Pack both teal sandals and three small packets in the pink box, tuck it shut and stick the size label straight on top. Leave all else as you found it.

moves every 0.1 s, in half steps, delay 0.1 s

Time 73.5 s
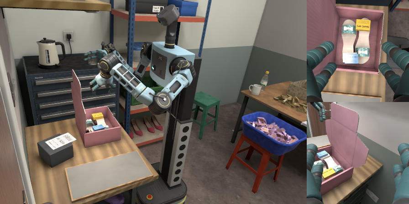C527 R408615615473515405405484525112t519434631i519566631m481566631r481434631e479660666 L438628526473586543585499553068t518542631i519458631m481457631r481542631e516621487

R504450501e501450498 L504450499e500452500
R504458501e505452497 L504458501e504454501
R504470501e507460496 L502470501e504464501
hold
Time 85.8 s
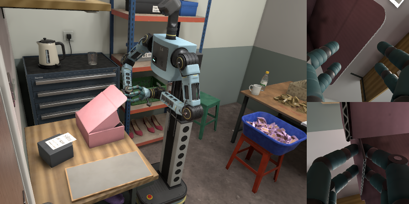C527 R427672573427508432567494426000t518495631i519509631m481509631r481495630e459632677 L472642557414487451531410470054t519535631i519465631m481465631r481535631e562650523

Ri500474484r500517491 L455402520430480474500e450518546
L441428496460488478500
L434464475486496482500
L455506475
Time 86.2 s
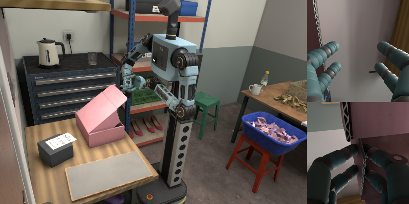C527 R426672573427508432567494426000t518495631i519508631m481509631r481495630e459632677 L463627559417482448516402509054t519535631i519465631m481465631r481535631e554652529

L486536490501502498500
L512554503496500505500
L520558510495500509500
L518562509495500511500
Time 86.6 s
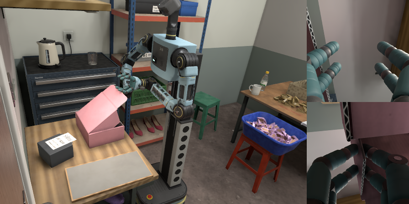C527 R427672573427508432567494426000t518495631i519508631m481509631r481495630e459632677 L460632558417482448515402509052t519535631i519467631m481467631r481535631e555652528

L511562505492500512500i500497500
L506562502492500514500i500495500m500495500
L500552500492500514500i500494500m500494500
L501536498493500510500m500493500
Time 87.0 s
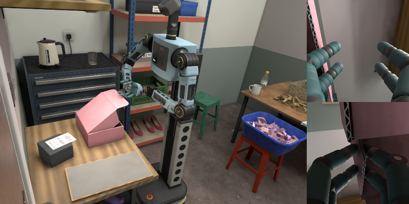C527 R426672573427508433567494426000t518495631i519508631m481508631r481495630e459632677 L462641559418476448521403513051t519535631i519468631m481468631r481535631e555652528

L499518498496500507500i500495501m500493501
Li500495501
hold
L501500498
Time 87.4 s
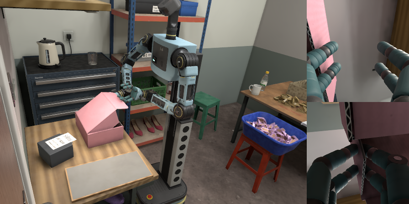C527 R426672573427508433567494426000t518495631i519508631m481509631r481495630e459632677 L462645559419471449525404516056t519535631i519463631m481464631r481535631e554652528

Li500499500
Rt500512494i500480489m500479488r500512494 L501498498
Rt500504498i500493497m500493497r500504498 L503486497499502504500
R502498499t500499500i500501500m500501500r500499500 L505472497496504507500i500500499m500498500
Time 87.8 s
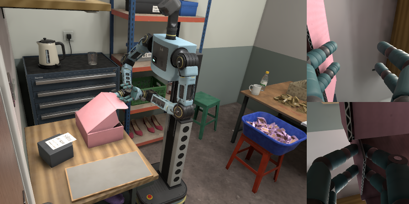C527 R426672573427508433567494426000t518495631i519509631m481509631r481495630e459632677 L462645559419471449525404515056t519535631i519462632m481463631r481535631e554652528

Rt500497500i500503500m500503500r500497500 L507468498495504511500i500501499
R504498499t500495500i500505500m500505500r500495500 L507474498493502510500m500499500
R512498503t500489499i500510499m500509499r500488500 L507484498
R521496512t500488500i500507500m500507500r500489501 Li500501500
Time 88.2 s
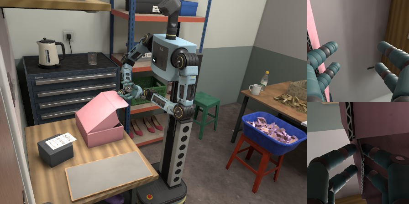C527 R427672573427508432567494426010t518488631i519514631m481514631r481489630e459632677 L463640559420465452530406518055t519535631i519464631m481463631r481535631e554651526

R542492528i500504500m500504500r500493501 L504498499499500502500m500500499
R560488546t500498500
R563484565 L502500501499500502500
R542480578500500500500t500502500 Lm500499500
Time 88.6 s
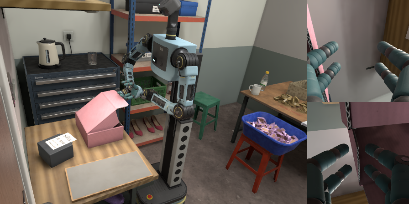C527 R435671580427508432567494426021t518481631i519518631m481518631r481482631e462630683 L463640559420464452531407518055t519535631i519464631m481464631r481535631e554651526

R482474578504504493500
R419472566511510482500
R370472526522518465500t500501500e460430524
R354474482531520449500e442446486 L501500498
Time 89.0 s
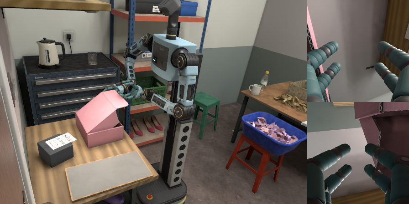C527 R429667591426516435565493424020t518482631i519518631m481518631r481482631e462622691 L463639559420464452531407519054t519535631i519464631m481464631r481535631e554651526

R357476439536514438500e423460449
R366478414537504434500e412462421
R374482402534488437500e407454401
R379482397533474443500 Lm500499501
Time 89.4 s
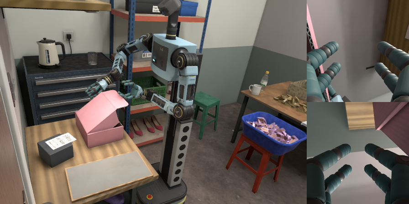C527 R403665582433553448555489418019t518483631i519518631m481518631r481482631e450614685 L463640559420464452531407518054t519535631i519465631m481465631r481535631e554651526

R403490385531458450500
R436500374528444460500 Li500500501
R482514364523430471500
R520526362516422480500 Li500499501m500498500
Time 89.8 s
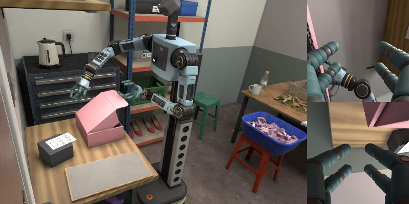C527 R388665559469578446575485435019t518483631i519518631m481518631r481482631e434604657 L463640559420464452531407518054t519535631i519465631m481465632r481535631e554651526

R545534363510426488500 Li500499500
R553542372504438493500
R544548411501460496500
R529554456
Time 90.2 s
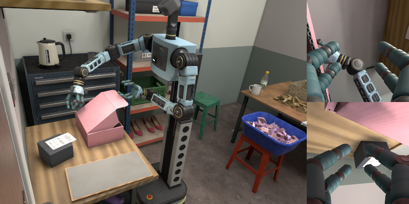C527 R394670539494582443592483465019t518483631i519518631m481518631r481482631e435606637 L463640559420464452531407518054t519535631i519465631m481465632r481535631e554651526

R513548491 Li500498500
R505538504
R503524505
R503516503 Lm500497499
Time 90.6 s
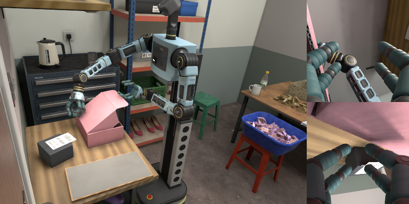C527 R396678536497582442594482470019t518483631i519518631m481518631r481482631e440611628 L463639559420464452531407518054t519535631i519465631m481465631r481535631e554651526

hold
hold
Ri500501501
hold
hold
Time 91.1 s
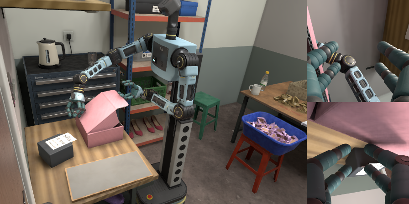C527 R396678535497582442594482470018t518483631i519517630m481518631r481482631e440611628 L463639559420464452531407518055t519535631i519464631m481464631r481535631e554651526

L504520501496500505500i500499499
Ri500502501 L504540501493502510500
L501558498492502514500m500498501
Ri500502502 L493562494492500514500i500499500
L482562489492500514500
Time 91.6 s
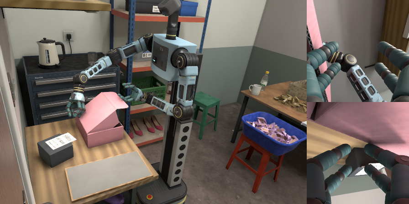C527 R396678535497582442594482469018t518483631i519517630m481518631r481482631e440611627 L464645559422459454536409521054t519535631i519465630m481465631r481535631e553651526

L473560484493500510500
Ri500503501 L465552478497500503500
L460542474504498493500
L456522473519498470500i500499501e498498491
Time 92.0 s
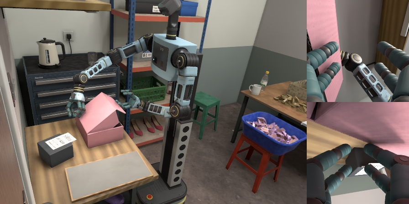C527 R396678535497582442594482469018t518483631i519516631m481518631r481482631e440611627 L460655557424452455541412524054t519535631i519465631m481464631r481535631e548652528

Ri500503501 L458506473532498447500m500499500e524498482
L460490474544500425500e540498482
R504508501i500503501 L461484475552500413500m500496500e537500500
L460484474555500408500i500497500e513504520
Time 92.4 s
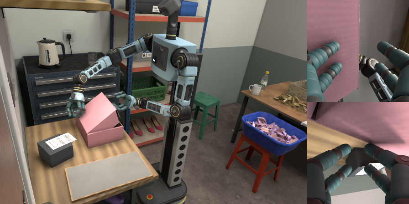C527 R396678535497581442594482469018t518483631i519517631m481518631r481482631e440611627 L452658552415488448510401506053t519535631i519466631m481467631r481535631e552652527

L460488474557502408500i500497500m500495500e478506540
Ri500504502 L460494478555502408500i500498500m500495500
L465502484554504411500i500501500
L481530495547504422500i500501500
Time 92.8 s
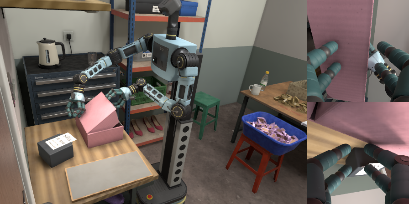C527 R396678535497582442594482469018t518483631i519517631m481518631r481482631e440611627 L446657548423543453463410477055t519535631i519463631m481464631r481535631e549653532

Ri500505502 L499560504538502438500
L507574506528500454500i500501500
L507570504517500469500m500501500
L509554507m500502500
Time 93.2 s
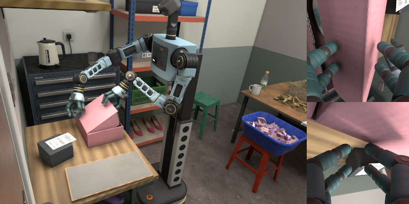C527 R396678535497582442594482470019t518483631i519517631m481518631r481482631e440611627 L445667548450581471430442458054t519535631i519464631m481462631r481535631e538652540

L510542507m500503500
L510526507500500500500
hold
hold
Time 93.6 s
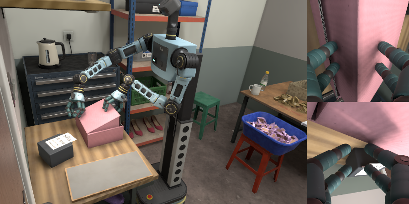C527 R396678535497582442594482470019t518483631i519517631m481518631r481482631e440611627 L446672549453584473428446457057t519536631i519463631m481463631r481536631e540652540

L502506501t500497499i500505500m500505500r500495500
Ri500505501 Lt500493499i500510499m500509499r500490499
L505506504t500495499i500507499m500507499r500492499
L532512519497498503500t500499500i500502500m500501500r500498500e533504507
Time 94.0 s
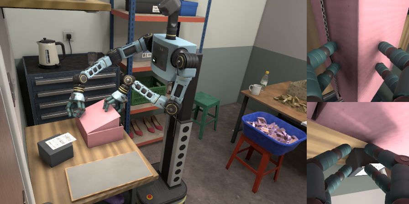C527 R396678535497582442594482470019t518483631i519518631m481518631r481482631e440611627 L446673549453584473428445457055t519536631i519464631m481464631r481535631e541652540

L561522536496498507500t500502500i500497500m500497500r500503500e562506507
L566544539t500505500i500494500m500494500r500505500e569506505
L553562527497500503500
Ri500503501 L529570514
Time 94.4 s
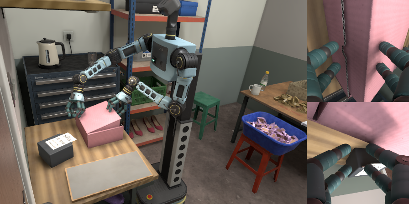C527 R396678535497582442594482470020t518483631i519519631m481518631r481482631e440611628 L453676553450582471430442458059t519539631i519463631m481463631r481539631e548653541

Ri500503502 L513564506t500499501
L506542502
L504514501r500498500
L504478501t500498500
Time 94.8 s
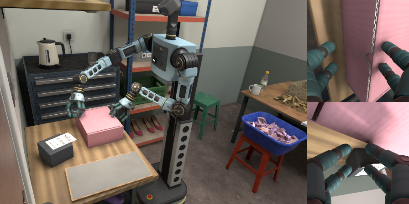C527 R396678536497582442594482470020t518483631i519518631m481518631r481482631e440612628 L456687555450581470430442458065t519542632i519460631m481460631r481542631e553653540

Ri500502501 L504448501i500505500m500505500r500495500
L504422501t500495499i500510500m500510500r500490500
L502408501t500500499i500499500m500499500r500501500
L495412496r500503500e468500516
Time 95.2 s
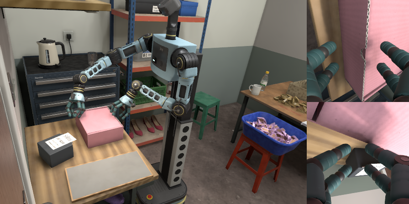C527 R396678536497582442594482470020t518483631i519518632m481518631r481482631e440612628 L457681555450582471430442458060t519539631i519463631m481463631r481538631e552653540

L486426492t500503500e464498517
Ri500502500 L488454492i500497500
hold
hold
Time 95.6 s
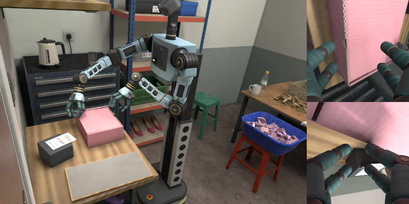C527 R396678536497582442594482470019t518483631i519518632m481518631r481482631e440611628 L455667554450582471430442458064t519540631i519460631m481460631r481540631e547653542

L502498499500500500500
Ri500501501
hold
R505500504502498501500 L496500493t500494500i500506500m500506500r500494500
R507482510501490504500 L465502461500494500500t500488500i500512500m500512500r500488500
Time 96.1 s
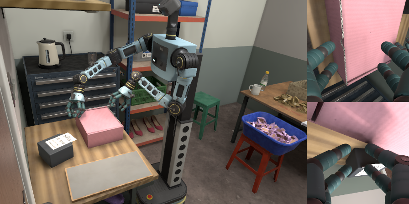C527 R396678535497582442594482470019t518483631i519518631m481518631r481482631e440612628 L455667554450582471430442458064t519541631i519460631m481460631r481540631e546653542

R512462518502482509500 L432504423501488498500t500488500i500512500m500512500r500488500
R516458525500472515500i500499500 L407504397502484499500t500488500i500512500m500512500r500488500
R520472533500466516500 L397504386502482499500t500489500i500512500m500512500r500488500e412482479
R521486535499462518500i500499499 L396502383502480499500t500496499i500506499m500506499r500494499e408474478
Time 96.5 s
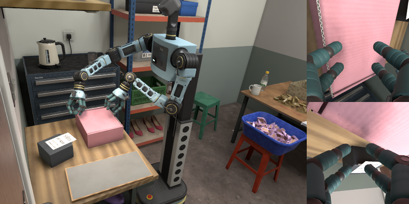C527 R397674538498582443597486478020t518483631i519519632m481518631r481482631e438610632 L445667544453582469431443454041t519528631i519471631m481471631r481529631e539652540

R523490536499460518500 L398502384502478499500t500488496i500519494m500518495r500481494e405466477
R523490536499460518500 L398502384502478499500t500497499i500504499m500504499r500496499e402456470
R523490536499460518500 L400502384502480499500t500489497i500516495m500516495r500484495e401448468
R521490535500462516500 L401504387502480499500t500504502i500496502m500496502r500504502e403440467
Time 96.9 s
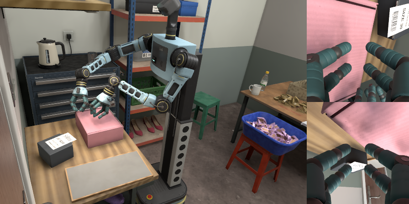C527 R401671544503582442600499503019t518483631i519518631m481518631r481482631e436609643 L425669521459584464437446444016t519517629i519485629m481484629r481515629e518645534

R520492533500464516500 L406510392502482501500t500496499i500508498m500508498r500492498e405430467
R514494523501474511500 L414518399500486500500t500505502i500491503m500492503r500509503e414424467
R509496513500486506500 L425522412499490502500
L452518441t500504502m500492503
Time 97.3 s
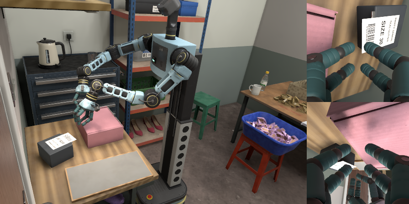C527 R403670549506582443597508521019t518483631i519518631m481518631r481482631e436609647 L410671505464585461442447438011t519516629i519488628m481488628r481512628e506636530

L478508469
hold
hold
hold
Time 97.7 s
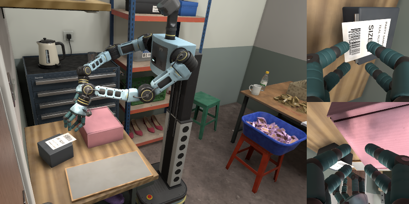C527 R404670550507582443597508523019t518483631i519518631m481518631r481482631e435609648 L404673497465585460444447437023t519520631i519480631m481480631r481520631e500629528

hold
hold
hold
hold
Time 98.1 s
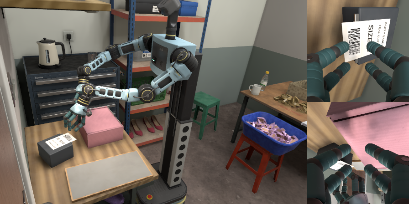C527 R404670550507582443597508523019t518483631i519518631m481518631r481482631e436609648 L404673497464585460444447437024t519520631i519480631m481480631r481520631e500629528

L506498500
hold
hold
hold
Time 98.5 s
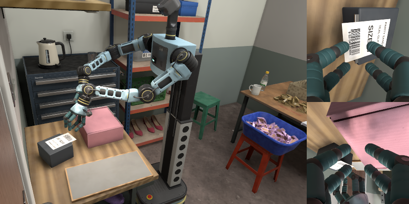C527 R404670550507582443597508523019t518483631i519518631m481518631r481482631e435609648 L404673497464584460444447437024t519520631i519480631m481480631r481520631e500629528

L499530502502500499500
L496558505
L495570503495500505500
L496558499484500514500
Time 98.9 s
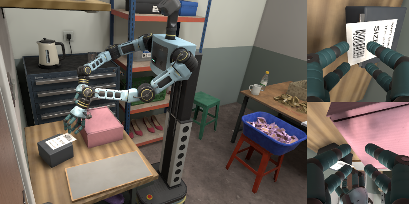C527 R404670550507582443597508523019t518483631i519518631m481518631r481482631e435609648 L403681497465585460444447437024t519520631i519480631m481480631r481520631e499628528

L495534495473500523500
L496514491469500531500
L498502493475500524500
hold
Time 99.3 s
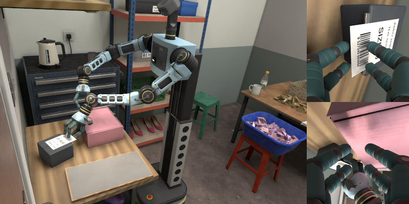C527 R404670550507582443597508523019t518483631i519518631m481518631r481482631e435609648 L402685496454571447453430446024t519520631i519480631m481480631r481520631e503632529

L500498500
hold
hold
Lt500495500i500504500m500505500r500496500
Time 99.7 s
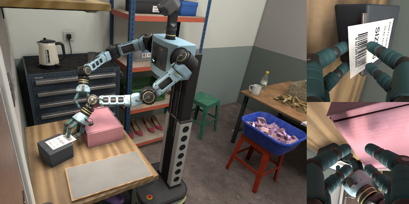C527 R404670550507582443597508523019t518483631i519518631m481518631r481482631e436609647 L401685496452569446454428448024t519520631i519480631m481480631r481520631e503633529

L504498499
Lt500495500m500505500
L504498499t500495500i500504501m500505500r500496501
Lt500495500i500504501m500505500r500496501
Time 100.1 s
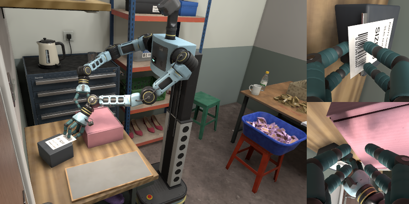C527 R404670550507582443597508523019t518483631i519518631m481518631r481482631e436609648 L401685496452569446454428448014t519514631i519484631m481485631r481516631e503633529

L502498499t500495500i500504500m500505500r500496500
Lt500495500i500506500m500505500r500494500
L504498501t500495500i500506500m500505500r500494500
L504498501m500505500
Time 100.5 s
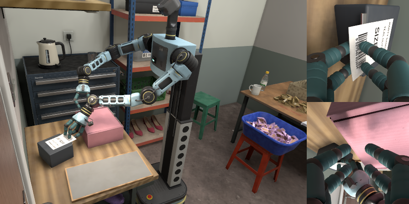C527 R404670550507582443597508523019t518483631i519518631m481518631r481482631e435609648 L401685495452569446454428448004t519509632i519489632m481490631r481511632e503632529

L504496501t500498499i500501499m500502499r500498499
L506482502t500495497i500505497m500506497r500494497
L509462505t500492496i500510495m500510495r500489495
L515428513
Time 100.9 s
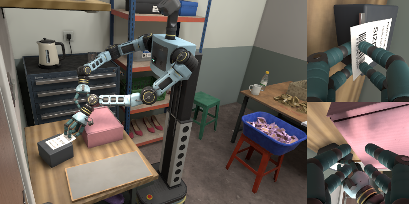C527 R404670550507582443597508523019t518483631i519518631m481518631r481482631e436609647 L401683495452569446454428448000t519507631i519491631m481493631r481509631e503633529

L525398524m500507497
L535384537499504502500i500506498r500493497
L542390549499506502500e528526510
L553418571498512501500e540534520
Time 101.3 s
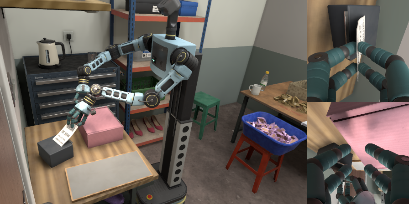C527 R404670550507582443597508523019t518483631i519518631m481518631r481482631e435609648 L405667500451569447454428448000t519506630i519493630m481494630r481507630e508637529

L562448588497516503500
L571474603497520503500
L575490609497522503500
L577498611495524503500
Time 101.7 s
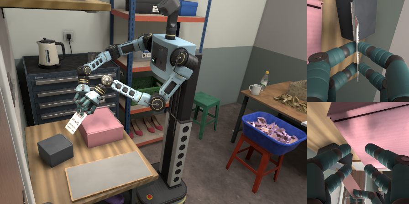C527 R404670550507582443597508523019t518483631i519518631m481518631r481482631e435609647 L417658518444567452450426455000t519506630i519493630m481494630r481507630e520645533

L577502611495524505500
L576504613496524505500e571528522
L572502606497524503500e564522522
L552502575499518502500
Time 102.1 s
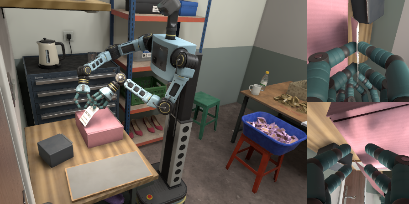C527 R404670550507582443597508523019t518483631i519518631m481518631r481482631e436609647 L429659537436564458446423465000t519506630i519493630m481494630r481507630e533651537

L528500539
hold
R502500499 L501500502500500500500
hold
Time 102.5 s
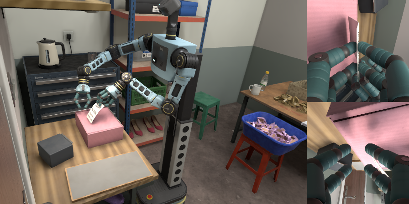C527 R404670550507582443597508523019t518483631i519518631m481518631r481482631e436609647 L432659542434564461445423467000t519506630i519493630m481494630r481507630e536651537

L502498501
hold
hold
hold
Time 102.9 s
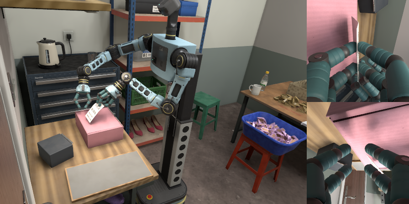C527 R404670550507582443597508523019t518483631i519518631m481518631r481482631e436609647 L432659542434564461445423467000t519506630i519493630m481494630r481507630e535651538

L502498499
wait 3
L511520505500504500500
L518542509500506500500
L525556513
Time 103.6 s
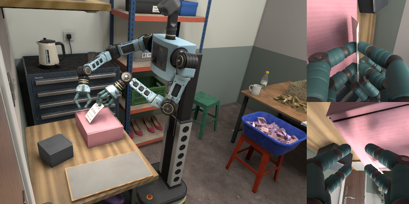C527 R404670550507582443597508523019t518483631i519518631m481518631r481482631e436609647 L432659542434564461445423467000t519506630i519493630m481494630r481507630e536651537

R506498493 L529556514
R525500463 L529552514
R545502428e504500443 L527550514501502496500
R564508400e509502417 L525546513504502495500
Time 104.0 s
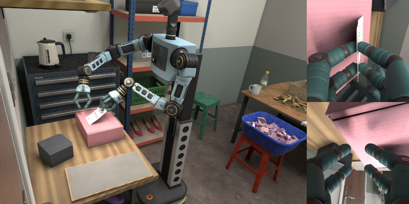C527 R404670548507582443597508523019t518483631i519518631m481518631r481482631e436609646 L436669544433564462444423468000t519506630i519493630m481494630r481507630e542652536

R565514394e515504411 L524542511505500491500
R552526419 L517528507
R533532451
R516534480
